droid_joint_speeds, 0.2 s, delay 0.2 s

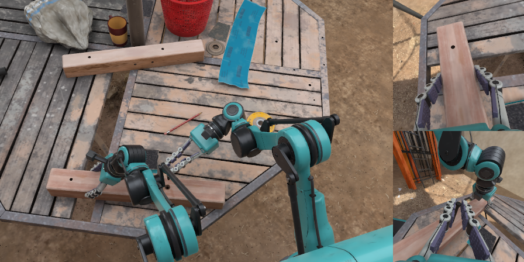R joints 16 40 147 73 105 -97, 524 -74 178, 1 96 -29, 100 0 5, 13. L joints -16 45 137 -32 75 69, 680 129 57, 38 43 -82, 75 -67 0, 74. Torso joints 60. Camera 77 251 1307, 38 -36 -85, -62 -79 5

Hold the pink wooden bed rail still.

[0.01, 0.07, 0.08, 0.03, -0.01, 0.00, 1.00, 0.00, 0.00, 0.00, 0.00, 0.00, 0.00, 0.49, 0.000]
